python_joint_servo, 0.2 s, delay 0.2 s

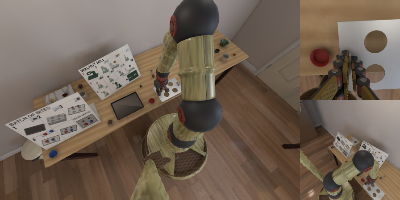R joints 16 7 37 119 1 17 -20, 394 -103 84, 0 0 -100, 6 -100 0, 3. Torso joints 262. Base. Camera 30 163 931, 36 -18 -91, -44 -90 0
arm.servo_j([0.278, 0.123, 0.651, 2.071, 0.009, 0.293, -0.344])
arm.gripper.move(0.003)
torso.move(0.262)
base.move(0.000, 0.000, 0.000)

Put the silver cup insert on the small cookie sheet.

arm.servo_j([0.266, 0.119, 0.653, 2.074, -0.026, 0.286, -0.298])
arm.gripper.move(0.000)
base.move(0.000, 0.047, 0.000)
